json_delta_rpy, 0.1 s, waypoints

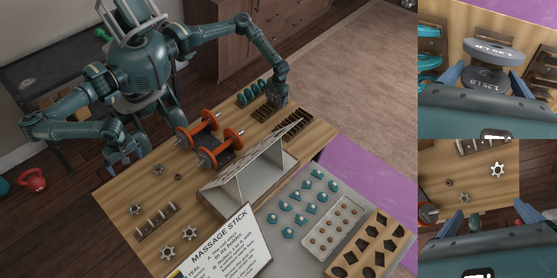R 389 -335 248, -2 0 -100, 0 -100 0, 110. L 448 501 50, 0 0 -100, 100 0 0, 95. Base. Camera 1085 -508 1216, -46 39 -79, 67 74 -3

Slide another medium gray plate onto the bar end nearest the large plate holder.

{"right": {"position": {"x": -0.4, "y": -0.6, "z": -0.5}, "rotation": {"roll": 0.3, "pitch": -0.8, "yaw": -0.1}}, "left": {"position": {"x": 0.0, "y": 0.0, "z": 20.0}, "rotation": {"roll": 0.0, "pitch": -0.1, "yaw": 0.0}, "grip": 0.77}, "base": {"forward": 0.4, "left": -0.7, "turn_left": 0.0}}
